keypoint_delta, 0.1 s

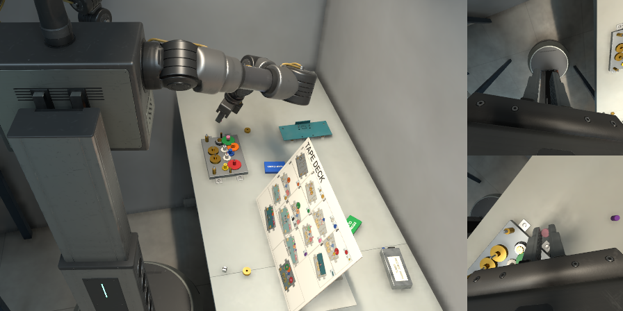R -39 1158 1320, -37 91 17, 40 0 92, 14. L -399 917 1244, 0 100 0, 95 0 -32, 19. Base. Camera 1231, 1 72 70, 100 -1 0

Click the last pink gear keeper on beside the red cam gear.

R521501445502498500487499477 L500500500 B500500500
